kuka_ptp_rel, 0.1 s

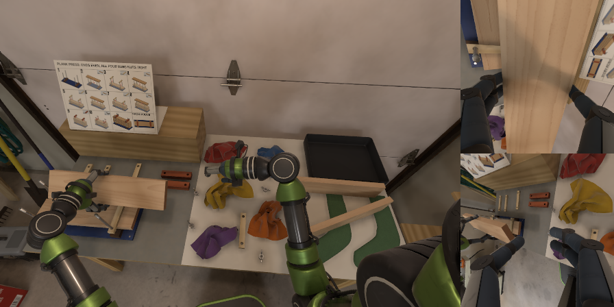R joints -3 -4 130 63 -82 108, 487 -43 371, 42 45 -79, 0 -87 -50, 40, tips 0 -29 146, 12 28 147, -12 28 146. L joints 31 -5 114 58 -56 125, 559 348 281, 57 -15 -81, 78 -21 59, 93, tips 0 54 145, 12 -56 147, -12 -56 147. Torso joints 779. Base. Camera 107 -13 977, 60 -11 -79, -18 -98 0

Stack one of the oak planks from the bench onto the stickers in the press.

L: PTP_REL {A1 2.33, A2 1.83, A3 -3.00, A4 2.88, A5 -0.81, A6 -2.89}
L: GRIP(78.7)
